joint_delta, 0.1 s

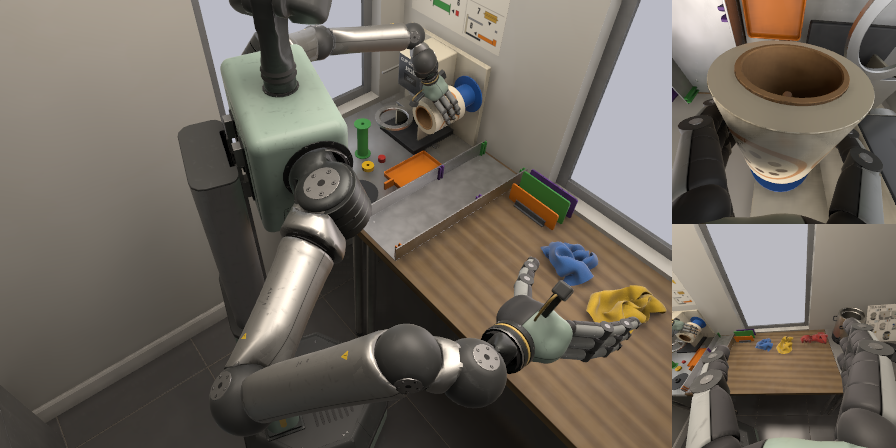R joints 110 137 -67 119 -58 41 171, 322 -551 673, 90 32 -29, 33 -94 -3, 126, tips 0 -75 145, 23 74 147, 0 74 147, -23 74 147. L joints 50 53 -51 75 -64 -35 17, 657 453 227, 39 15 -91, -27 96 4, 111, tips 0 66 147, 23 -64 149, 0 -63 148, -23 -62 148. Torso joints 941. Base. Camera -100 -846 1317, 18 64 -75, 95 -32 -4

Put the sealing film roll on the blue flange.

R500501500499500501499500 L530467474485455429516485t500469503i500512502m500516502r500515502 B500500500
